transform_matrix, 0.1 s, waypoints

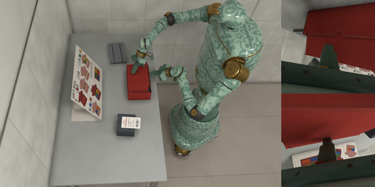R 570 -36 972, 37 40 -84, -38 89 26, 0. L 440 -17 976, 72 -42 -56, 50 87 0, 0. Base. Camera 671 1080 2352, -8 -56 -83, -100 7 5
right matrix: -0.848 -0.382 0.366 0.570 -0.228 0.888 0.400 -0.036 -0.478 0.256 -0.840 0.972; gripper: 0.000
left matrix: -0.484 0.501 0.717 0.440 0.276 0.865 -0.419 -0.017 -0.830 -0.005 -0.557 0.976; gripper: 0.000
base: 0.000 0.000 0.000

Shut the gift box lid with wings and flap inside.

right matrix: -0.853 -0.382 0.356 0.568 -0.232 0.888 0.397 -0.036 -0.468 0.256 -0.846 0.965
left matrix: -0.517 0.494 0.699 0.444 0.291 0.869 -0.400 -0.016 -0.805 -0.004 -0.593 1.013
base: 0.000 0.000 -0.001
